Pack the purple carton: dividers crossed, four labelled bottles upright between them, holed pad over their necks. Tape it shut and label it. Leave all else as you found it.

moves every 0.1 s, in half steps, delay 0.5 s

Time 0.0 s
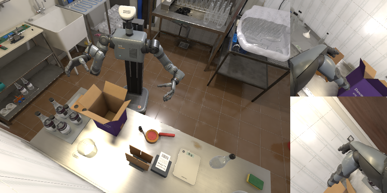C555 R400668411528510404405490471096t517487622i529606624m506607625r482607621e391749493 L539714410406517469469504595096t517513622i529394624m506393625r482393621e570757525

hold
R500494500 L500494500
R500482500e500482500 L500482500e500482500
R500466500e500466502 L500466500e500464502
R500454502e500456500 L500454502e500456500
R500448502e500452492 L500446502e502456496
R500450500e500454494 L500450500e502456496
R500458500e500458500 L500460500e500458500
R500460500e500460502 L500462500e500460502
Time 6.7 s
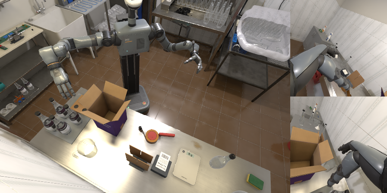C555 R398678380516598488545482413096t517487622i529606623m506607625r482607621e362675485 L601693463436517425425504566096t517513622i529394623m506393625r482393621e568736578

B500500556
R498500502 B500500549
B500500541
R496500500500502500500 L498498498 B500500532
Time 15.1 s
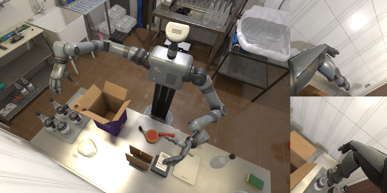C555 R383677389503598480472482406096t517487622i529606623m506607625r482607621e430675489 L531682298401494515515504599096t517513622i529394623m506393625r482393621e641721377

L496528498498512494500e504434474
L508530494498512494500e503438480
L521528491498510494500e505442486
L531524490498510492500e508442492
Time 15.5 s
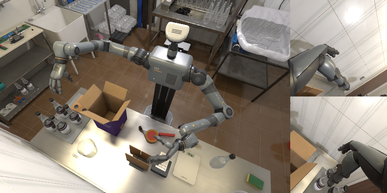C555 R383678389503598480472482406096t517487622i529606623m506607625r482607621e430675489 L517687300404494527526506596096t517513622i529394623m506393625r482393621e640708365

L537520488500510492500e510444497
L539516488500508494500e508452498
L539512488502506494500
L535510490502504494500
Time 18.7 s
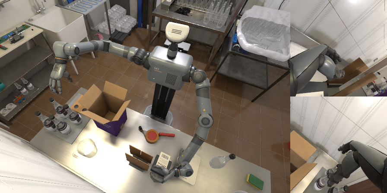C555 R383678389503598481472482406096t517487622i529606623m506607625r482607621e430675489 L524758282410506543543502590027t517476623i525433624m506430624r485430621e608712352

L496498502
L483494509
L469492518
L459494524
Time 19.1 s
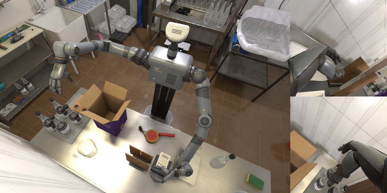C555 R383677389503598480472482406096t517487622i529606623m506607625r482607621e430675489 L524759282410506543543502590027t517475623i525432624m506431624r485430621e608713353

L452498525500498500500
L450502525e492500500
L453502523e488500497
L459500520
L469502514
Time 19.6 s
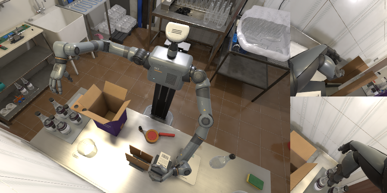C555 R383677389503598480472482406096t517487622i529606623m506607625r482607621e430675489 L521758284410506543543502590028t517475623i526431625m506431625r485430621e609712353

L486500507
hold
hold
Lt500497501i500504500m500505500r500504500
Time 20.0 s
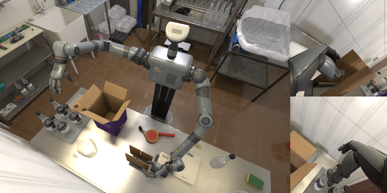C555 R383677389503598480472482406096t517487622i529606623m506607625r482607621e430675489 L510758289409506542542502591028t517475623i526431625m506431625r485430621e608713353

L500500500t500496501i499505500m500506500r500505500
Li499506500r500505500
Lt500495500i499506500m500506500r500505500
Lt500494500i499506500m500506500r500505500
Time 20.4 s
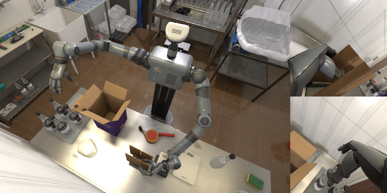C555 R383678389503598480472482406096t517487622i529606623m506607625r482607621e430675489 L506758291409506542542502591028t517475623i526431625m506431625r485430621e607713353

Lt500494500i499506500m500506500r500505500
Lt500494500i499506500m500506500r500505500
Lt500494500i499506500m500506500r500505500
Lt500494500i499506500m500506500r500506500
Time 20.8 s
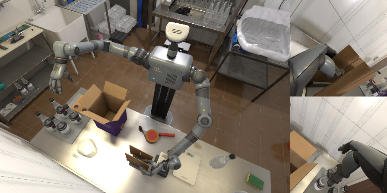C555 R383677389503598480472482406096t517487622i529606623m506607625r482607621e430675489 L506758291409506542542502591020t517472624i525435625m506436625r486435621e607713353

Lt500494499i500505499r501506500
Lt500494498m500502498r501508500
Lt501488495i500506497m500504497r501507500
L500500500t502481492i499509496m500506496r500504498
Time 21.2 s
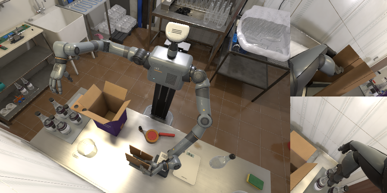C555 R383677389503598480472482406096t517487622i529606623m506607625r482607621e430675489 L506758291409506542542502591006t517466624i524442625m506443625r486440621e607713353

Lt502480492r500506497
hold
Li499509496r500505498
Lt503481493
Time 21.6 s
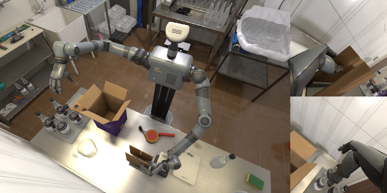C555 R383677389503598480472482406096t517487622i529606623m506607625r482607621e430675489 L506758291409506542542502591000t517463624i524447625m506447626r487447622e607713353

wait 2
L500482500
L500462500
L500444500
L502436500
L502422500
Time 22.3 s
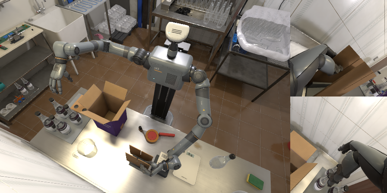C555 R383678389503598480472482406096t517487622i529606623m506607625r482607621e430675489 L506758291409506542542502591000t517462624i524448624m506447625r487447622e607713353

L500412500
L500400500498502500500
L500396500496502500500
L502394502486500497500
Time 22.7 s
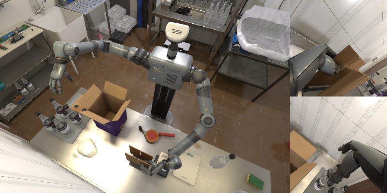C555 R383678389503598481472482406096t517487622i529606623m506607625r482607621e430675489 L506751291409506542542502591000t517462624i524448624m506447624r487448622e611710352

L502400504478500493500
L502414504471500490500
L502432506467500490500
L504448506467502488500
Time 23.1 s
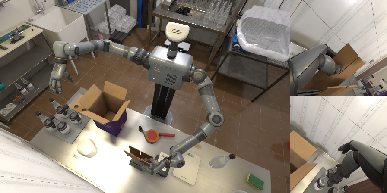C555 R383677389503598480472482406096t517487622i529606623m506607625r482607621e430675489 L506732291410506542542502591000t517461623i524447625m506448624r487450621e620701350

L504458506467502488500
L501464510465500488500
L501470510465500488500
L501474512465500488500
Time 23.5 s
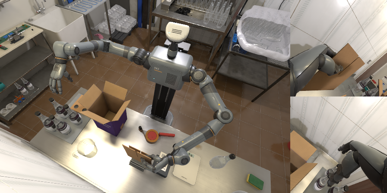C555 R383677389503598480472482406096t517487622i529606623m506607625r482607621e430675489 L506711292410517540543514589000t517461623i524447625m506448624r487450621e627691349

L499478514467500490500
L499484512467500490500
L499488514465500488500
L499488514465500488500
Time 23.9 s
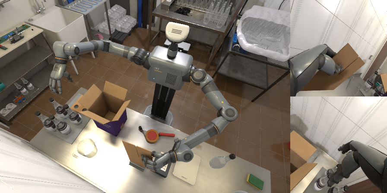C555 R383678389503598481472482406096t517487622i529606623m506607625r482607621e430675489 L507702293413535534545532583000t517461623i524447625m506448624r487450621e630685350

L499490516467500488500
L499492516467502488500
L499494516465502488500
L499494516465500488500
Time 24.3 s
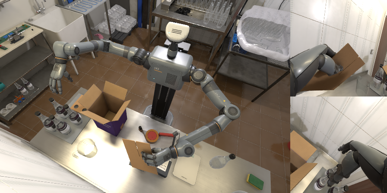C555 R383677389503598480472482406096t517487622i529606623m506607625r482607621e430675489 L507698295416550522549549572000t517461623i524447625m506448624r487450621e633683351

L499496516467500488500m500504499
L499496518467500488500
L499496518467500488500
L499498518465500488500
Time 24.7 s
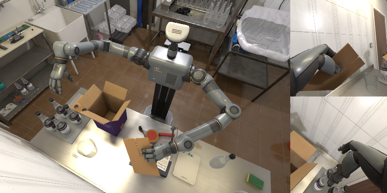C555 R383677389503598480472482406096t517487622i529606623m506607625r482607621e430675489 L507696298422562507554561557000t517461623i524447625m506448624r487450621e635683352

L499498518465500488500
L499500518467500488500
L499502516467500488500
L499504518467502488500
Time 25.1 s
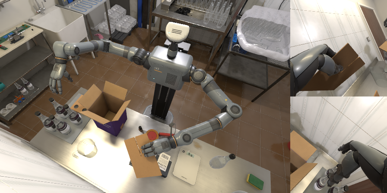C555 R383677389503598481472482406096t517487622i529606623m506607625r482607621e430675489 L507695301428569490560569540000t517461623i524447625m506448625r487450621e636683353

L499504518465502488500
L499504518465500488500
L501506518467500488500
L501508520467500488500
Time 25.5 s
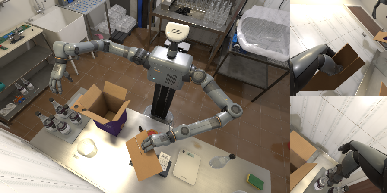C555 R383677389503598480472482406096t517487622i529606623m506607625r482607621e430675489 L507695304435570471567571521000t517461623i524447625m506448625r487450621e637684354

L499508518465500488500
L499510520465500488500
L501510518467500488500
L501512518467502488500
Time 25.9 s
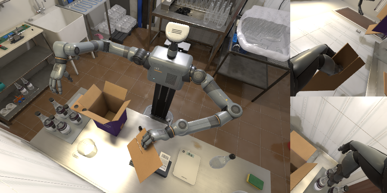C555 R383677389503598480472482406096t517487622i529606623m506607625r482607621e430675489 L507696308441566453573568502000t517461623i524447625m506448625r487450621e638685355

L499512518467500488500
L499514516467500488500
L499516514465500488500
L501522512465500488500
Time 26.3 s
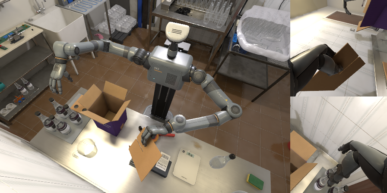C555 R383677389503598480472482406096t517487622i529606623m506607625r482607621e430675489 L507698311447556436579559485000t517461623i524447625m506448625r487450621e639687355

L501526512467500488500
L500528508467500488500e498516502
L500530506467500488500e498516502
L500534506467500488500e496518502
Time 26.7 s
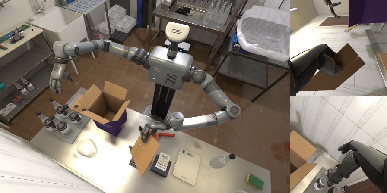C555 R383677389503598480472482406096t517487622i529606623m506607625r482607621e430675489 L507700314451543424584546472000t517461623i524447625m506448625r487450621e639688356

L500536504465500488500
L500538502465500488500i499510496r500504498
L500538502469502488500
L500532500475500490500
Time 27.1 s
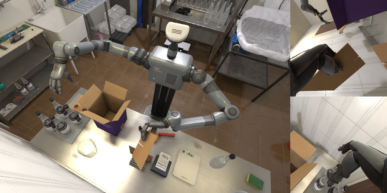C555 R383677389503598480472482406096t517487622i529606623m506607625r482607621e430675489 L507705316454525415588529462000t517461623i524447625m506448625r487450621e638692356

L500524498480500493500
L500512500490500495500
hold
L500498502500500500500
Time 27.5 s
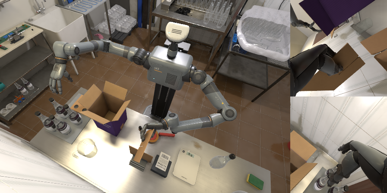C555 R383678389503598480472482406096t517487622i529606623m506607625r482607621e430675489 L507712317456506410590510457000t517461623i524447625m506448625r487450621e637697357

hold
L502500500
L500506500496500492500
L498512500495500486500
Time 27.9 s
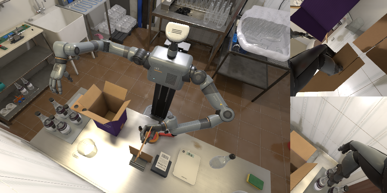C555 R383677389503598480472482406096t517487622i529606623m506607625r482607621e430675489 L507717317456495410590498456000t517461623i524446625m506448625r487450621e636700358

L498516502495500486500
L500522502497500488500
L500524500
L500526500
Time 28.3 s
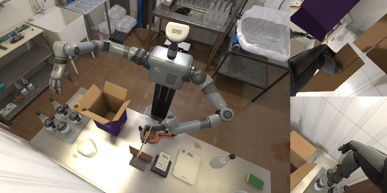C555 R383677389503598480472482406096t517487622i529606623m506607625r482607621e430675489 L507717317456495410590497456000t517461623i524446625m506448625r487450621e636700358

L500526500e496512502
L500528502e496510502
L500530500
L500536500
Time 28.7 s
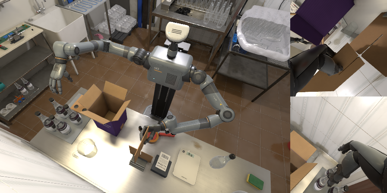C555 R383678389503598480472482406096t517487622i529606623m506607625r482607621e430675489 L507721318455496411589486456000t517461623i524446625m506448625r487450621e635698356

L500550500
L500566500
L500572500
L502574500e482524503
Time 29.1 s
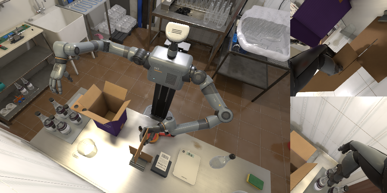C555 R383677389503598480472482406096t517487622i529606623m506607625r482607621e430675489 L507727318455496411589486456000t517461623i524446625m506448625r487450621e634701357

L500574502e480520499
L500574502e476520499
L500574500
L500572500
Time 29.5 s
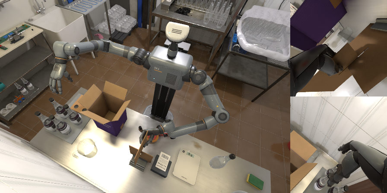C555 R383677389503598480472482406096t517487622i529606623m506607625r482607621e430675489 L507739317455496411589487456000t517461623i524446625m506448625r487450621e632707359

L500558500
L500540500t501486495i499508497r500502499
L500522500t500495498i500503499m500501499r500501500
Lt500501500i500499500m500499500r500499500
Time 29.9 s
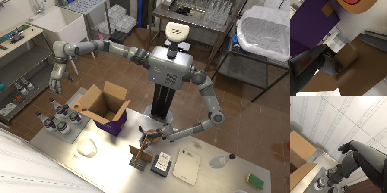C555 R383677389503598480472482406096t517487622i529606623m506607625r482607621e430675489 L507756318455496411589487456000t517461623i524446625m506448625r487450621e628712359

L502500500t500501500i500499500m500498500r500498500
Lt500501500i500498500m500498500r500498500
Lt500502500i500498500m500497500r500497500
Lt500506500i501494500m500493500r499493500
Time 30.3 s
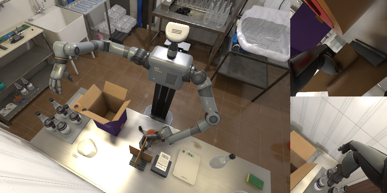C555 R383678389503598480472482406096t517487622i529606623m506607625r482607621e430675489 L507767318455496411589486456000t517461623i524446625m506448625r487450621e623716359

Lt500510500i501490500m500489500r499486500
Lt500507500i501492500r499488500
hold
hold
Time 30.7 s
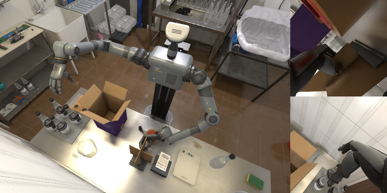C555 R383677389503598480472482406096t517487622i529606623m506607625r482607621e430675489 L507767318455496411589486456002t517464624i524444625m506446625r487448621e623716359

hold
hold
hold
L507490514t500502500i500498500m500498500r500498500
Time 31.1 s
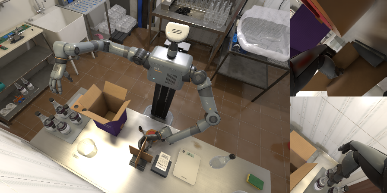C555 R383678389503598480472482406096t517487622i529606623m506607625r482607621e430675489 L507767318455496411589486456020t517472624i525435625m506436625r486436621e623716359

L514478529t500505500i501495500m500495500r500495500
L525464550m500495500
L532452566
L536442570504496502500
L534434562508490506500e552490531
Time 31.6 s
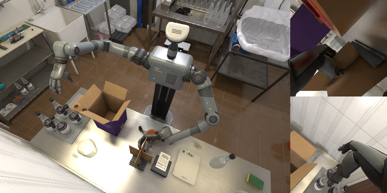C555 R383678389503598480472482406096t517487622i529606623m506607625r482607621e430675489 L507767318455496411589486456021t517472624i525435625m506435625r486434621e623716359

L526436542516486509500
L515440521523480511500
L510448505525478512500
L508452496525478512500
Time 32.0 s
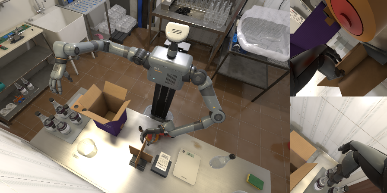C555 R383678389503598480472482406096t517487622i529606623m506607625r482607621e430675489 L513759330455497411589487456030t517477624i526430625m506430625r485430621e632715364

L506454492525478514500
L504454492527478514500
L504458492527478512500
L505460490525478512500e484506491
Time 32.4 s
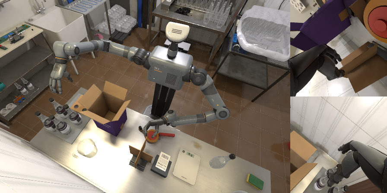C555 R383677389503598480472482406096t517487622i529606623m506607625r482607621e430675489 L518746337466508406594498466031t517477624i526430625m506429625r485430621e641714370

L503462488525478512500e479506487
L501462484527478512500
L499466482527478514500
L499470482525478514500
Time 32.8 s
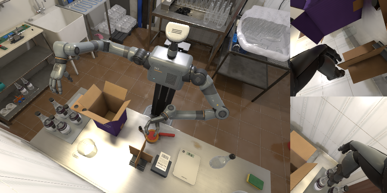C555 R383677389503598480472482406096t517487622i529606623m506607625r482607621e430675489 L520736336480525405598512483031t517477624i526430625m506429625r485430621e641716371

L497474480525478512500
L495476476527478512500
L494480474527478512500
L492484471525478512500
